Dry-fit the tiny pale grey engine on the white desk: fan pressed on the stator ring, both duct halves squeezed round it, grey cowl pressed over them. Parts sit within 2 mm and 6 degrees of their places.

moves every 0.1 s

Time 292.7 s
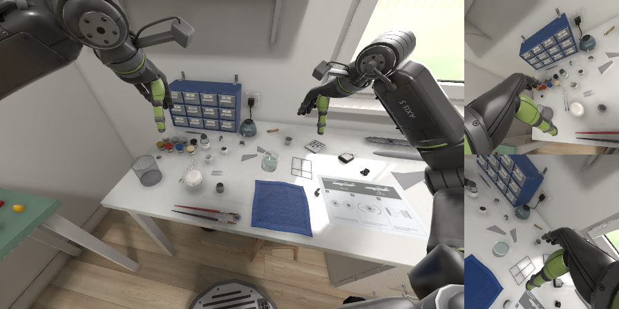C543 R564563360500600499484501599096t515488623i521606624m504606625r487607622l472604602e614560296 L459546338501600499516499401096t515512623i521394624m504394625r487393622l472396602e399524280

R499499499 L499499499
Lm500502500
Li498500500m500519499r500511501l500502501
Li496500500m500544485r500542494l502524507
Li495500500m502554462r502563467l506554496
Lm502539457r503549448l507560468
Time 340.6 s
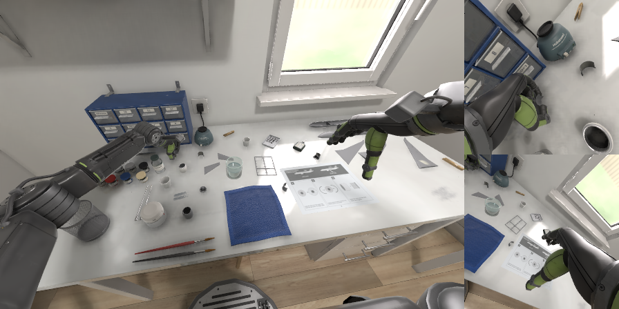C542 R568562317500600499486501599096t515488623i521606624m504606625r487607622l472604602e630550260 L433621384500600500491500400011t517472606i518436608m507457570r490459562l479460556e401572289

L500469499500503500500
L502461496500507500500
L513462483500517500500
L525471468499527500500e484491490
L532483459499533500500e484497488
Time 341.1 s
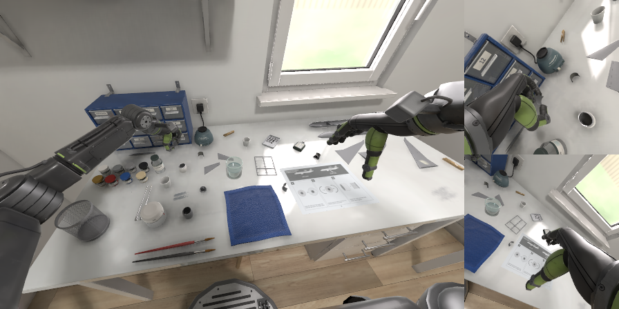C542 R568562317500600499486501599096t515488623i521606624m504606625r487607622l472604602e630550259 L439604377500600500467500406011t517472606i518436608m507457569r490459562l479460556e396566287

L535495456499535500500e487503488
L535500456499536499500
L535501456499537499500
L535500456499538499500
L535501457499538500500
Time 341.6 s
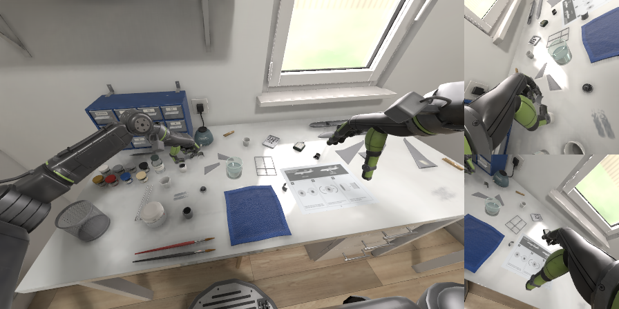C542 R568562317500600499486501599096t515488623i521606624m504606625r487607622l472604602e630550259 L458602354500600501415500448011t517472606i518436608m507457569r490459562l479460556e393569284

L533504460499534500500
L529509464499527499500
L518514477499518499500
L506515490499511500500
L500510497499505500500
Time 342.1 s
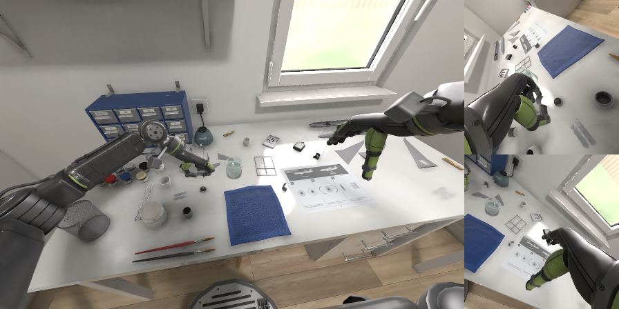C542 R568562317500600499486501599096t515488623i521606624m504606625r487607622l472604602e630550260 L470608339500600500401500489011t517472606i518436608m507457569r490459562l479460556e396574286

L499503499
hold
hold
hold
L500507501500499500500
L501516502500498500500
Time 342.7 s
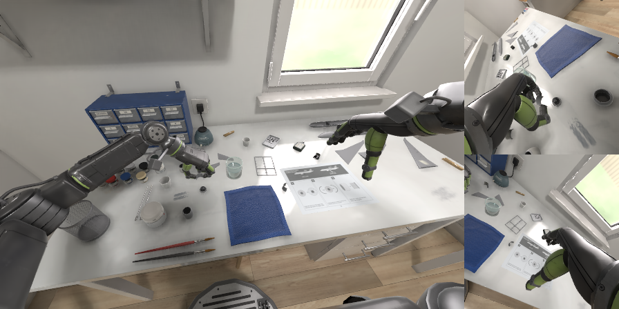C542 R568562317500600499486501599096t515488623i521606624m504606625r487607622l472604602e630550260 L470610340500600500401500490011t517472606i518436608m507457569r490459562l479460556e397575286

L502521501500498500500e501507498
L501522501
L500519500
L500514499
L499506499
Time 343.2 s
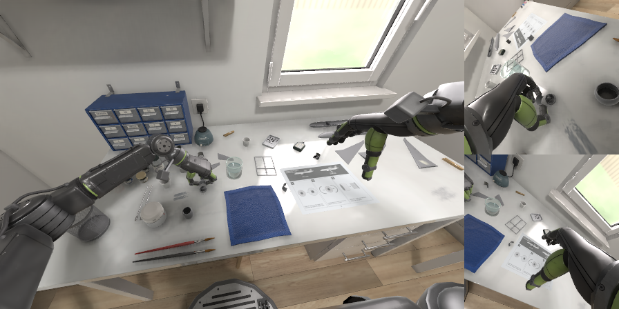C542 R568562317500600499486501599096t515488623i521606624m504606625r487607622l472604602e630550259 L471621340500600500401500488011t517472606i518436608m507457569r490459562l479460556e398579285

hold
L499499499
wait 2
L499500499
L499501499
L499501499
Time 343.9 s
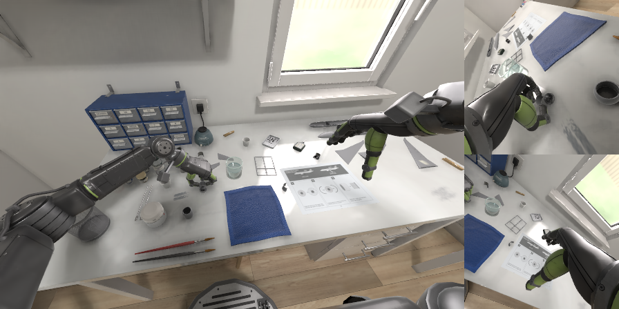C542 R568562317500600499486501599096t515488623i521606624m504606625r487607622l472604602e630550259 L471622340500600500401500488011t517472606i518436608m507457569r490459562l479460556e398580284

L500501500
L500501500
L499502499
L499502499
L499498499
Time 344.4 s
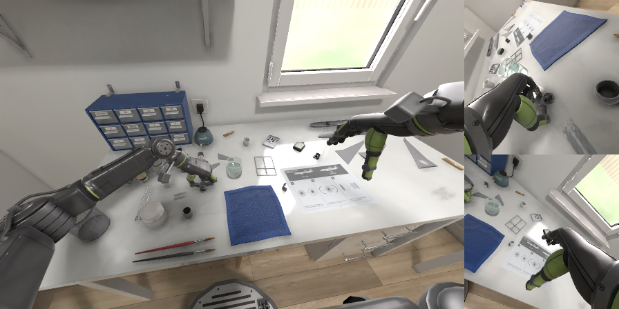C542 R568562317500600499486501599096t515488623i521606624m504606625r487607622l472604602e630550260 L471623341500600500401500488011t517472606i518436607m507457569r490459562l479460556e398580284

L499498499
hold
hold
hold
hold
L499499497
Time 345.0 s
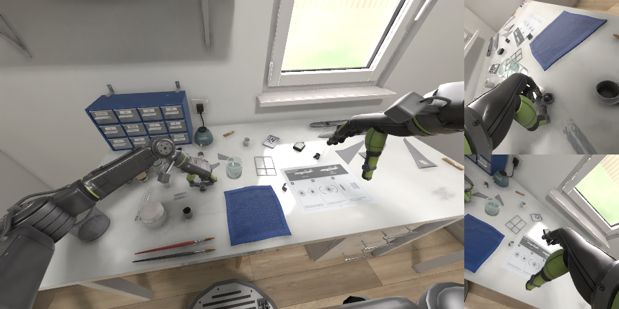C542 R568562317500600499486501599096t515488623i521606624m504606625r487607622l472604602e630550259 L471622340500600500401500488011t517472606i518436608m507457569r490459562l479460556e398580284

L500499495
L500499495
L500499495t499500500
L500498496t499500500i500501500
L499498498t500501500i500499500
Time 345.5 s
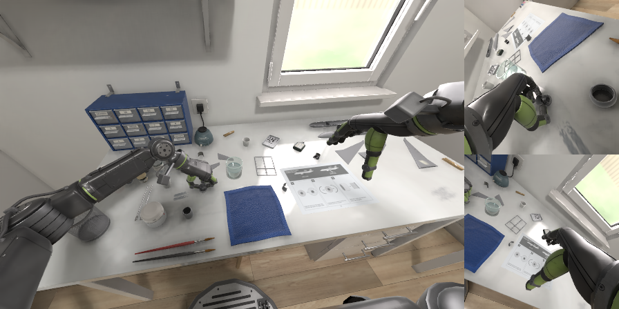C542 R568562317500600499486501599096t515488623i521606624m504606625r487607622l472604602e630550259 L472622338500600500401500488011t517472606i518436608m507457569r490459562l479460556e397580284

Lt500503501i499497500
Lt500505500i499495499
Lt500505500i500494500m500500502r500500502l500500502
Lt500502500i500496500m500500503
Lm500500504
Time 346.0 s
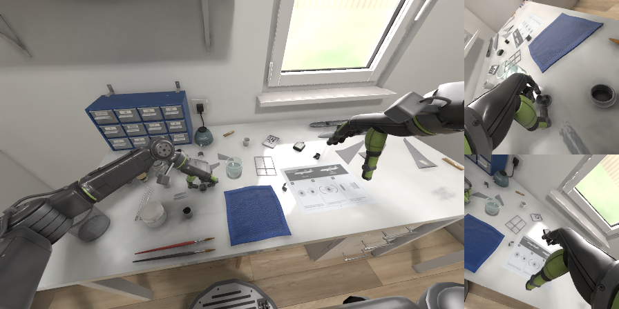C542 R568562317500600499486501599096t515488623i521606624m504606625r487607622l472604602e630550259 L471622338500600500401500488020t517478607i517429608m507457571r491459564l479460558e397580283

Lr500500502l500500502
L499497500
L499488500
L500476499
L500466499
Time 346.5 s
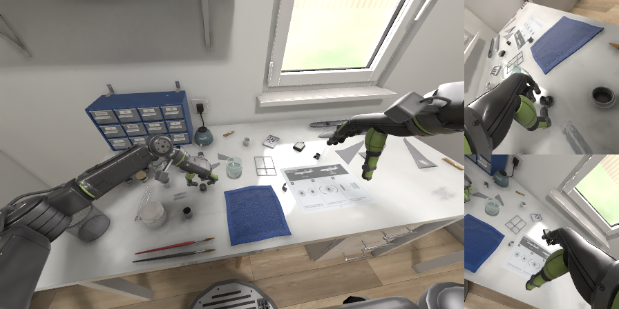C542 R568562317500600499486501599096t515488623i521606624m504606625r487607622l472604602e630550259 L471617338500600500401500488020t517477607i517429608m507457574r491459566l479461560e397578284

L499461499500499500500
L499467500
L499477500
L500488499
hold
